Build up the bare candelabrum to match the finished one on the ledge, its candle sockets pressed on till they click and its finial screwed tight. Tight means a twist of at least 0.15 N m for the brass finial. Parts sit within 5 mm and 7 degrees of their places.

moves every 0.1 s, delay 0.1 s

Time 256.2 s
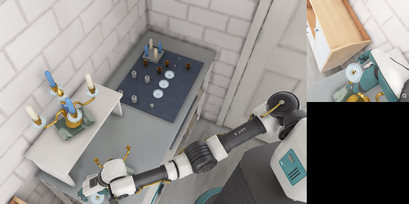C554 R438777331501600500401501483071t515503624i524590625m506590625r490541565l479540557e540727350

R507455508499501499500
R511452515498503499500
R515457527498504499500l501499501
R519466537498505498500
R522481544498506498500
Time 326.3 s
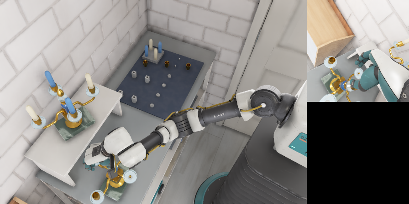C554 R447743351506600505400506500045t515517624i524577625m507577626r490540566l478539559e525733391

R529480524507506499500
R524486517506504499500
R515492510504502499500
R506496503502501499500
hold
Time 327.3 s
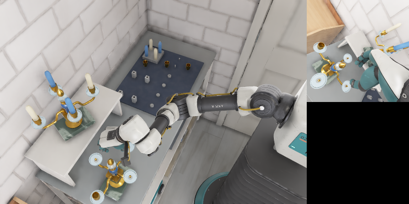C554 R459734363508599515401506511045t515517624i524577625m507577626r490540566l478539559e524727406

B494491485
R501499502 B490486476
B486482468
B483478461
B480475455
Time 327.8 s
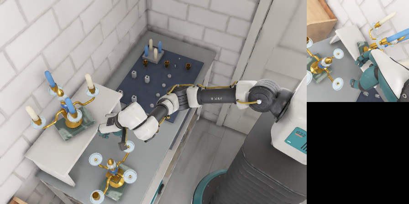C554 R457735381509598515402506518045t515517624i524577625m507577626r490540566l478539559e525726421

B477472450
B475470446
B474468443
B474468442
B474468441
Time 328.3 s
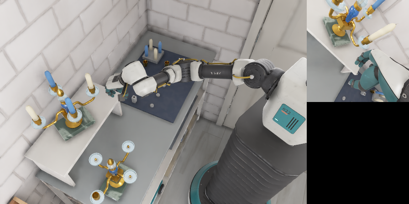C554 R460734433511599513407506535045t515517624i524577625m507577626r490540566l478539559e534727459

B475469443
B476470447
B478473451
B481475455
B484479462
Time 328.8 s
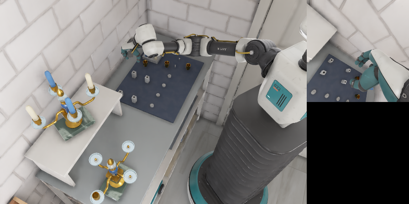C554 R473734488513599510416506554045t515517624i524577625m507577626r490540566l478539559e551727498

B487483470
B490487478
B494492487
hold
hold
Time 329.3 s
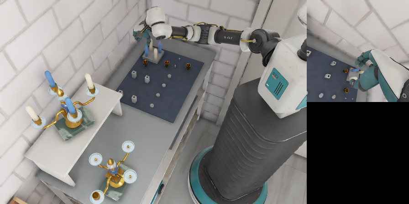C554 R485734514514599508422506562045t515517624i524577625m507577626r490540566l478539559e562727516

R498500498 B500500500
R498509504500503500500
R499521511499507501500
R499532517499510502500
R498539521499512502500
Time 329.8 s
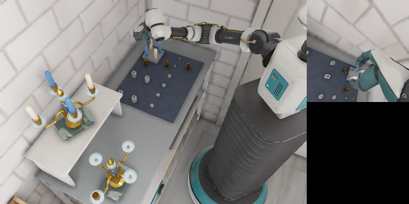C554 R484739516514599508425506566045t515517624i524577625m507577626r490540566l478539559e564727517

R498543523498512503500
R499545524499512504500
R501544526499512505500
R501545527499512505500
R502543528500511505500
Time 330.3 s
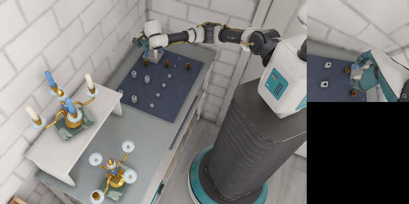C554 R483762528510599502441504581045t515517624i524577625m507577626r490540566l478539559e572730522

R502545527500510505500
R503545525500508505500
R503546522500507504500
R503541514501505503500
R502535507
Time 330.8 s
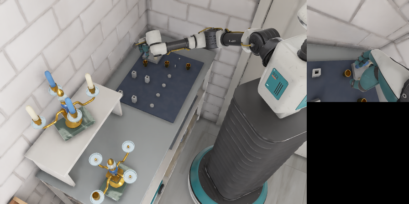C554 R483784542503600500454501589045t515517624i524577625m507577626r490540566l478539559e576738518

R501524502501501501500
R501515500
R501507499
hold
hold
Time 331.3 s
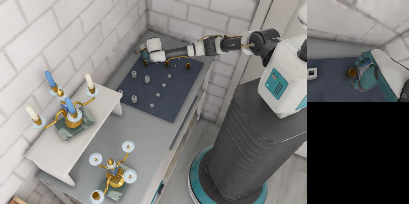C554 R484799545501600500458500591045t515517624i524577625m507577626r490540566l478539559e575744512

hold
R501503499
R501509500499500501500
R501514500
R501516500
R501513499
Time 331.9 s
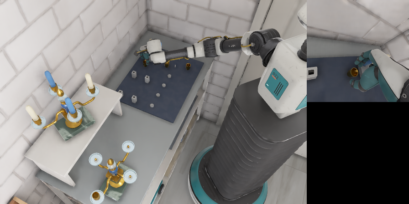C554 R484804546500600500458500591045t515517624i524577625m507577626r490540566l478539559e575745510

R501506499
R501501499
hold
hold
hold
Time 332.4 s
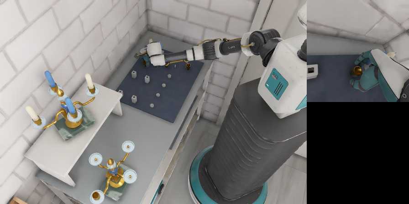C554 R484808546500600500458500591045t515517624i524577625m507577626r490540566l478539559e574747508

Rt500505500i500495500m500494500
hold
Ri500495500m500494500
Rt500504500i500495500m500494500
Ri500495500m500494500
Rt500503500i500495500m500494500
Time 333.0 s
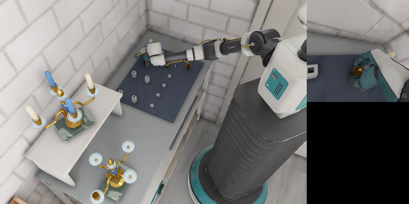C554 R484808546500600500458500591031t515522624i524570626m507568626r490540566l478539559e574747508

Rt500504500i500495500m500499500
Rt500504500i500495500
Rt500504500i500494500
Rt500501500i500498499m500498499
Rt500505499i499496499m500495499r500500499
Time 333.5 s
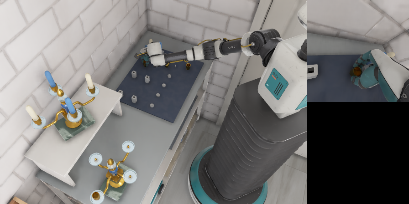C554 R484808546500600500458500591024t515526624i524565626m507566626r490540566l478539559e574747508

Rt501510498i499495498m499493498r500500497l501500497
Rt501513497i499494498
Rt501511497i499494498r500500497
R501494499m500495498r500500497l501501498
R501485498t501510498l501501498
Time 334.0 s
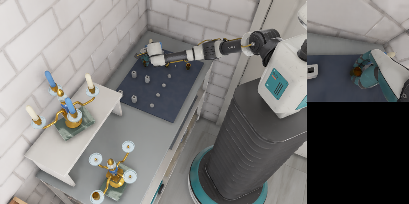C554 R484808546500600500458500591021t515527624i524564625m506563625r490540562l479539556e574747508

R501476492500499500500r500500497l500500498
R501470482499496498500r500501497l500500498
R502470468497493496500t501512497i499493498m500494498l500500498
R503474456496490495500t501513496i499492498r500501498l500501498
R506481448495488494500t501515496m500493498r500501498l500501498
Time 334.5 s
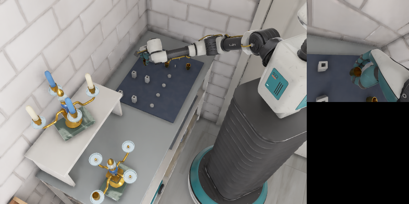C554 R484796536503600497452504587021t515527624i524564625m506563625r490541558l479540553e577744513

R507484445495486493500
R508487444495485493500m500493497r500501499l500501499
R508488443494484494500r500501499
R508489445494483494500
R508489446494482494500
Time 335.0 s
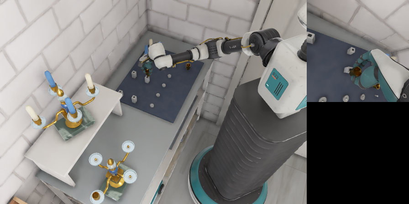C554 R488789508516598491432517571021t515527624i524564625m506563625r490542556l478542551e578747510

R507488447494481495500
R505488450494481496500
R503488452495481497500
R502488454495482498500
R500488455494481499500
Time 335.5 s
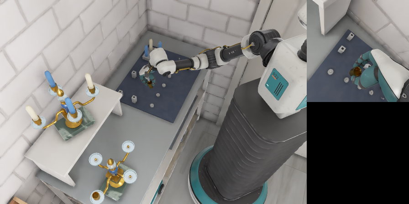C554 R492784481526596490414528542021t515527624i524564625m506563625r490542556l478542551e575754499

R498488457494481500500
R496487457495481501500
R494487458496482501500
R493487458495482502500
R491487459495481503500
